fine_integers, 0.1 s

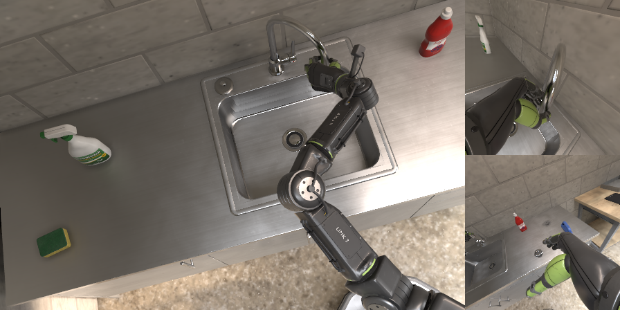R 447 -68 1299, -16 73 -66, 99 9 -13, 96, tips 15 -12 123, 21 106 124, 4 106 125, -13 107 122, -28 104 102. L 529 643 1156, 68 28 -68, 39 -92 2, 20, tips 15 -30 124, 21 -64 125, 4 -65 125, -12 -62 122, -28 -64 109. Camera -67 350 2363, 18 29 -94, 52 -84 -16
44669,-6769,129884,-16495,-17049,-5956,9600,1492,-1202,12307,2112,10563,12425,394,10631,12533,-1256,10666,12163,-2816,10435,10224,52931,64254,115624,-26944,-5686,-11931,1986,1521,-2984,12424,2105,-6398,12500,410,-6543,12473,-1248,-6192,12184,-2792,-6375,10913

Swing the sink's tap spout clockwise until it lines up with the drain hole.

44691,-6765,129868,-16484,-17051,-5968,9600,1492,-1200,12307,2112,10562,12425,393,10631,12533,-1256,10666,12164,-2816,10434,10224,52920,64286,115636,-26942,-5669,-11947,239,1710,-4737,11769,2007,-5552,12201,408,-6275,12341,-1246,-6235,12183,-2784,-6363,10913
